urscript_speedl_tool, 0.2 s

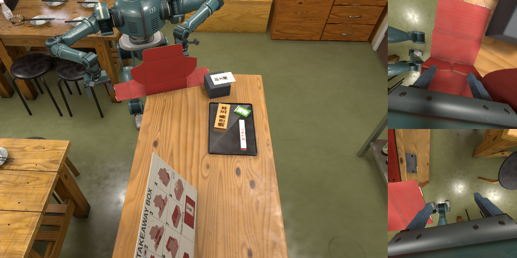R -488 1067 1140, 0 100 1, -94 0 -34, 100. L -65 1008 1269, 0 100 -1, 27 0 -96, 75. Base. Camera 1940, 0 77 64, 100 0 0

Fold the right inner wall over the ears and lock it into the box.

speedl(in_tool([0.001, -0.011, 0.073, 0.00, 0.00, 0.00]), a=5) # right
rq_move(23) # right
speedl(in_tool([0.000, 0.000, 0.000, 0.00, 0.00, 0.00]), a=5) # left
rq_move(79) # left
set_base([0.000, 0.000, 0.00])
